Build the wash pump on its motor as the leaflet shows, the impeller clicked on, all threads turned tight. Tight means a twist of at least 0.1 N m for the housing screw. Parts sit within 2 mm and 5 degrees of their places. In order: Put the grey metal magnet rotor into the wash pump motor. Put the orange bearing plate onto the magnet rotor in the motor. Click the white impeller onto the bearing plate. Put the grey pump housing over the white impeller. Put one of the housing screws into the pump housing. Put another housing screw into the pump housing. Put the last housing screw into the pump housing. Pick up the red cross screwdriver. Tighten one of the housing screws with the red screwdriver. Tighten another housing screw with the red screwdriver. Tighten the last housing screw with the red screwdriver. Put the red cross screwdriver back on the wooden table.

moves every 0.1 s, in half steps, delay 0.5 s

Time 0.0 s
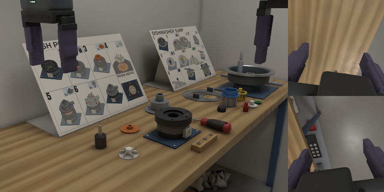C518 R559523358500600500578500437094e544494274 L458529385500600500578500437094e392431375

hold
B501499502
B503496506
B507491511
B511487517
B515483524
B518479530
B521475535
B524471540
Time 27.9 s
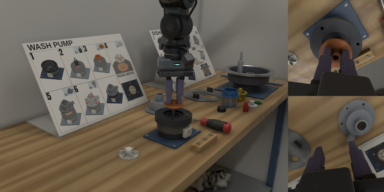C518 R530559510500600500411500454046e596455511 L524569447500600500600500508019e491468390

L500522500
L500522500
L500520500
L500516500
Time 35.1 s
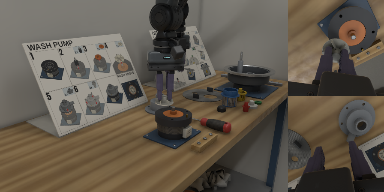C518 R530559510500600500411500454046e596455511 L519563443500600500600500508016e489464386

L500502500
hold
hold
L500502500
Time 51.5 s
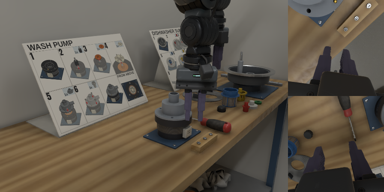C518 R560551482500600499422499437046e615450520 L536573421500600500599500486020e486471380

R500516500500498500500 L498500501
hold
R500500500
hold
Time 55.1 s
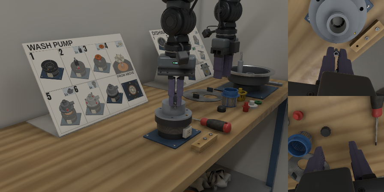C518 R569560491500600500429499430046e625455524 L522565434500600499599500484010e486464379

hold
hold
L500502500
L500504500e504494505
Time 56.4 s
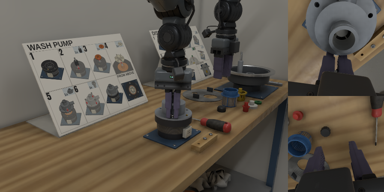C518 R570560491500600500429499430046e625454523 L522574435501600500599499483010e486469381

hold
hold
L500500500500500500510
hold
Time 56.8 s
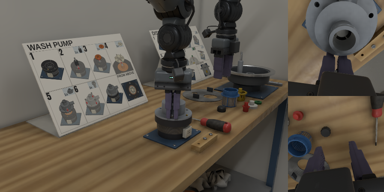C518 R570560491500600500429499430046e625454523 L522574435500600500599500483009e486470381

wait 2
L500490500500502500500
L498466501498508501500
L498446501499516502500
L502440501501524502500
L515450500500532500500
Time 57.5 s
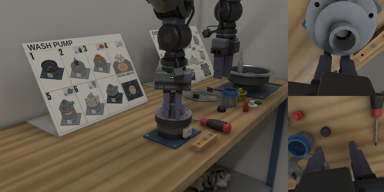C518 R569560491500600500429499430046e625454523 L522574435500600500599500483019e486470381

L535474505500532500500
L557500509500534500500e520492540
L578522511500546500500
L587540513500554500500
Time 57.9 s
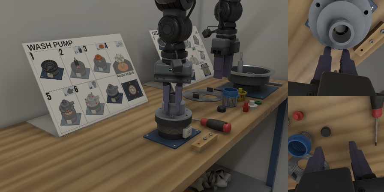C518 R569560491500600500429499430046e625454523 L521566435500600500597500475019e486463380

L584558511498556499500
L572572511500558500500
Re500502500 L555584509500558500500e540548553
L537586504500550500500e534548540
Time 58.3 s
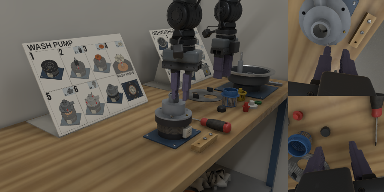C518 R569560491500600500429500430046e625454523 L531562436499600500587501450019e490461387

L517572501502534499500e521538521
L504548501502518499500
L498522501
hold
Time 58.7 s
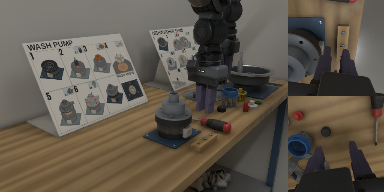C518 R570560491500600500429500430046e625454523 L546574438500600500562500421019e497468398

L500502500500500500500
hold
hold
L501502498
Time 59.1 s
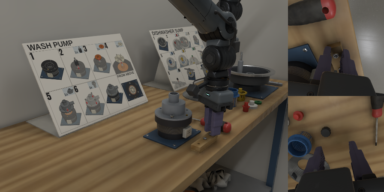C518 R569560491500600500429499430046e625454523 L551590439500600500537500407019e502477405

hold
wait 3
L503502497
L505502496
hold
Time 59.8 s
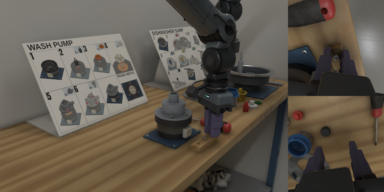C518 R569560491500600500429499430046e625454523 L551590439500600500537500407019e502477405

hold
hold
L503502497499500498481
hold
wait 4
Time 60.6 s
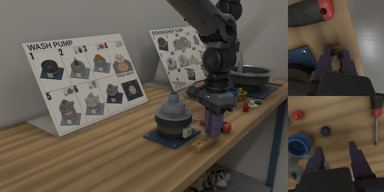C518 R569560491500600500429499430046e625454523 L552590439500600500537500407019e502477405

L502494499
L502484499
L499460502
L491430507
L480416516
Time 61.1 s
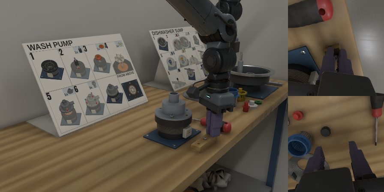C518 R569560491500600500429499430046e625454523 L552590439500600500537500407010e502477405

L464420527
L452436536498502501500e492446486
L444452543e497456490
L447470542500502500500
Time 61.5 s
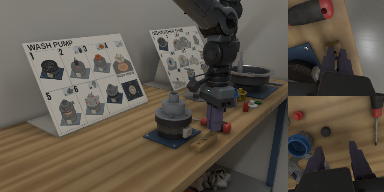C518 R570560491500600500429499430046e625454523 L552583439500600500537500407010e501474404

L459488532
L476506519
L488522510
L495532504
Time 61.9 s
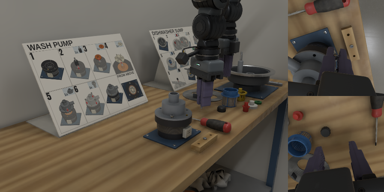C518 R569560491500600500429499430046e625454523 L543567445500600500536500407010e499462400

L498532501
L500524500
hold
hold
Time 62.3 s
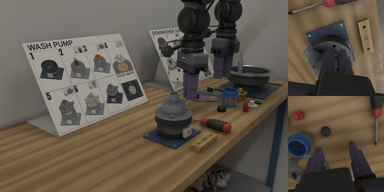C518 R569560491500600500429499430046e625454523 L536566452500600500535500406010e498459399

hold
L500502500
L500504500
L500508500
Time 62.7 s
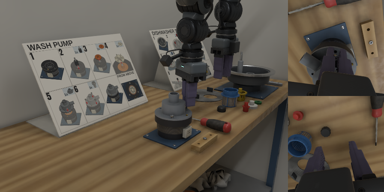C518 R570560491500600500429500430046e625454523 L535572452500600500535500406010e499464401

L500510500
L500510500
L500514500
hold
L500514500
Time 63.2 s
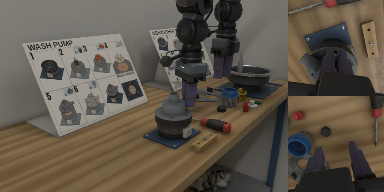C518 R569560491500600500429499430046e625454523 L535572452500600500535500406010e499464401

hold
hold
L499504498
L499496498
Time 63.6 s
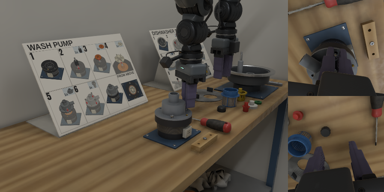C518 R569560491500600500429499430046e625454523 L535573452500600500535500407010e499465401

hold
L500496500
hold
hold
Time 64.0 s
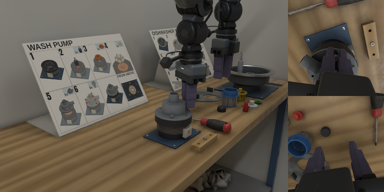C518 R569560491500600500429499430046e625454523 L535573452500600500535500406010e499465401

hold
L500502500
L500506500
L502506499
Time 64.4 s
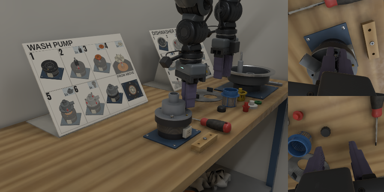C518 R569560491500600500429499430046e625454523 L535572452500600500535500406010e499464401

L502506499
L502506499
hold
hold
L500506500
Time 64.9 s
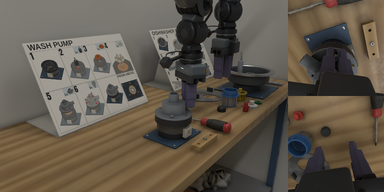C518 R569560491500600500429499430046e625454523 L535573452500600500535500406010e499465401

hold
L502506499
hold
L502504499
L503504497
L501506496
hold
L497504497
hold
L496506499
hold
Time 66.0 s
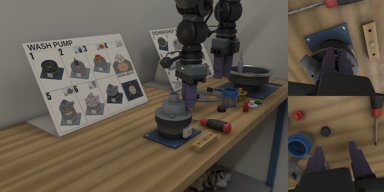C518 R569560491500600500429499430046e625454523 L535573452500600500535500406010e499465401

L494506502
L497506503
L499504502
L501504504
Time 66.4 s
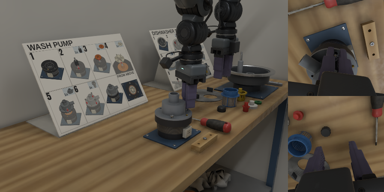C518 R570560491500600500429500430046e625454523 L535573452500600500535500406010e498465400

L503504503
L505504503
L506504500
L508506498
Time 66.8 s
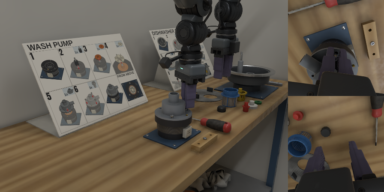C518 R569560491500600500429499430046e625454523 L535573452501600500535499406010e499465401

L507506496
L507504494
L505504495
L499506498
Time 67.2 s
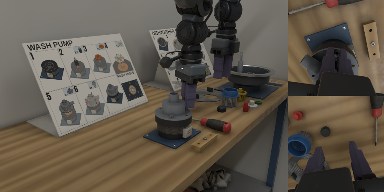C518 R569560491500600500429499430046e625454523 L535573452500600500536500407010e499465401

hold
L498502501
L500504500
L500504500
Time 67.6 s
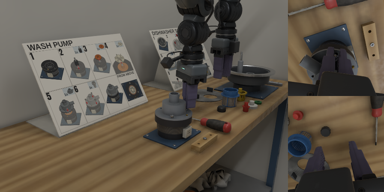C518 R569560491500600500429499430046e625454523 L536573452500600500535500406009e499465401

L500504500
L500506500
L500506500
L500508500
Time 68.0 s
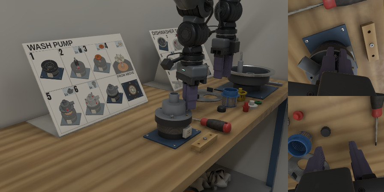C518 R569560491500600500429499430046e625454523 L536574452500600500535500406009e499466401

hold
hold
L499506498
L499504498
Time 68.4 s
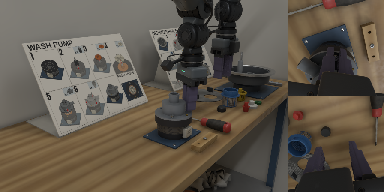C518 R569560491500600500429499430046e625454523 L536575452500600500535500406009e499466401

hold
L500500500
hold
hold
hold
